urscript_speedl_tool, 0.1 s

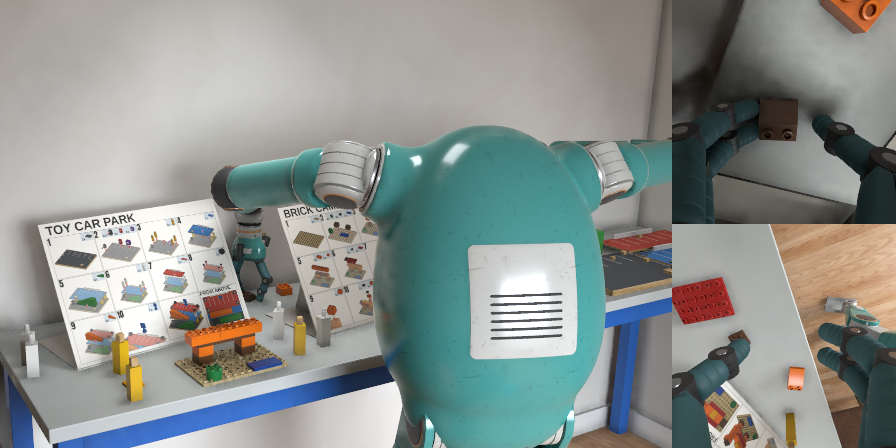R 457 560 1928, 0 100 0, 26 0 -96, 57, tips 0 -38 146, 12 37 147, -12 37 146. L -195 696 2009, 0 100 0, 85 0 -53, 44, tips 0 33 145, 12 -29 146, -12 -29 146. Base. Camera 714, 1 25 97, 100 -3 0

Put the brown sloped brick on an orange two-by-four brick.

speedl(in_tool([0.000, 0.000, 0.000, 0.00, 0.00, 0.00]), a=5) # right
rq_move(140) # right
set_thumb([0.000, 0.000, 0.000]) # right
set_index([0.000, 0.000, 0.000]) # right
set_middle([0.000, 0.000, 0.000]) # right
speedl(in_tool([0.000, 0.000, 0.000, 0.00, 0.00, 0.00]), a=5) # left
rq_move(183) # left
set_thumb([0.000, -0.015, 0.000]) # left
set_index([0.000, 0.014, 0.000]) # left
set_middle([0.000, 0.014, 0.000]) # left
set_base([0.000, 0.000, 0.00])
